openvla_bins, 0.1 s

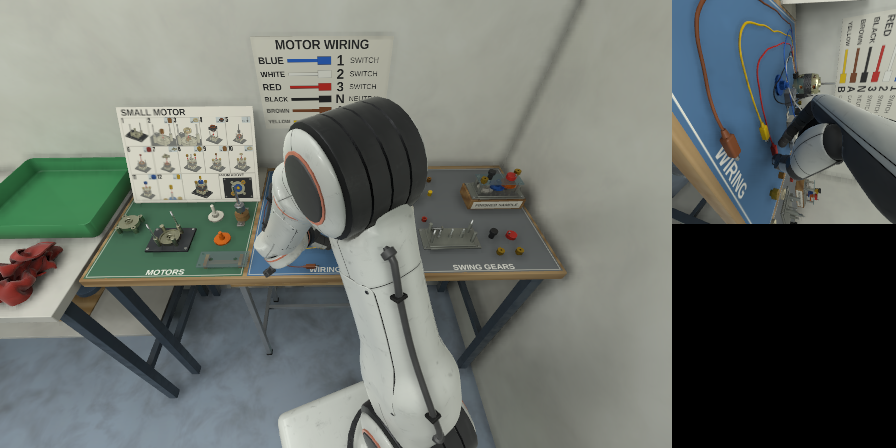R 17 40 907, 70 33 63, -23 -74 64, 5, tips 21 47 177, 22 85 178, 9 62 105, -14 57 94, -31 56 84. Base. Camera 717, 0 -69 -73

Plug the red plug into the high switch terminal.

128 130 130 128 128 128 9 128 128 128 128 128 128 128 128 128 128 128 128 128 128 128 128 128 128
